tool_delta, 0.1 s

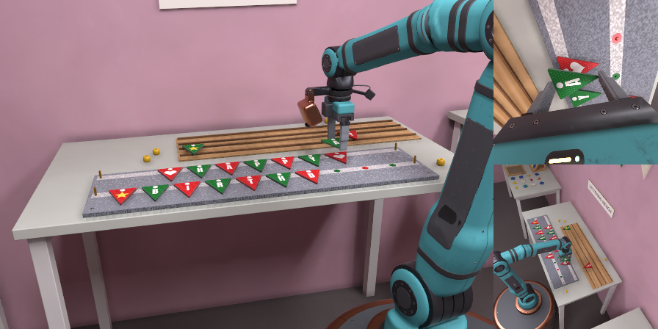R 247 432 1225, 0 100 1, 19 1 -98, 82. Camera 499, -1 38 93, 100 3 0

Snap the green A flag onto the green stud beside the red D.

R482565500499500500490
